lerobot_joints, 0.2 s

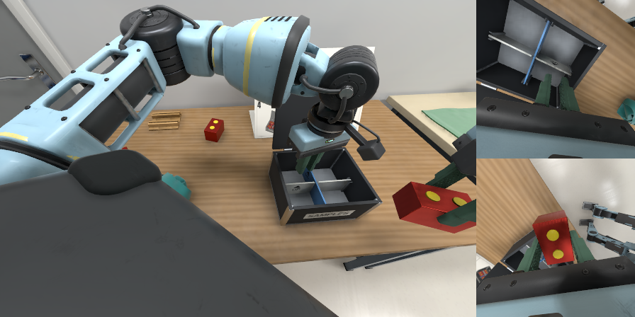R joints 142 35 -101 104 -69 91 -41, 470 -151 210, -2 -2 -100, -95 -31 3, 50. L joints 129 23 -95 102 -79 87 -48, 469 59 143, 0 -1 -100, -81 58 -1, 16. Torso joints 405. Base. Head 36 50. Camera 177 45 465, 52 38 -77, 59 -81 0
{"right_j1.pos": 141.7, "right_j2.pos": 34.9, "right_j3.pos": -100.6, "right_j4.pos": 104.1, "right_j5.pos": -68.8, "right_j6.pos": 90.7, "right_j7.pos": -40.9, "right_grip.pos": 45, "left_j1.pos": 129.0, "left_j2.pos": 23.3, "left_j3.pos": -95.4, "left_j4.pos": 101.9, "left_j5.pos": -79.0, "left_j6.pos": 86.5, "left_j7.pos": -47.7, "left_grip.pos": 15, "t1.pos": 404.6, "forward.pos": 0.0, "left.pos": 0.0, "turn_left.pos": 0.0, "pan.pos": 36.0, "tilt.pos": 50.0}

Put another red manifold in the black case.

{"right_j1.pos": 138.5, "right_j2.pos": 26.0, "right_j3.pos": -100.3, "right_j4.pos": 96.7, "right_j5.pos": -69.3, "right_j6.pos": 90.0, "right_j7.pos": -50.4, "right_grip.pos": 36, "left_j1.pos": 130.8, "left_j2.pos": 31.8, "left_j3.pos": -96.1, "left_j4.pos": 110.7, "left_j5.pos": -78.2, "left_j6.pos": 86.8, "left_j7.pos": -36.5, "left_grip.pos": 15, "t1.pos": 404.5, "forward.pos": 0.0, "left.pos": 0.0, "turn_left.pos": 0.0, "pan.pos": 35.8, "tilt.pos": 50.0}
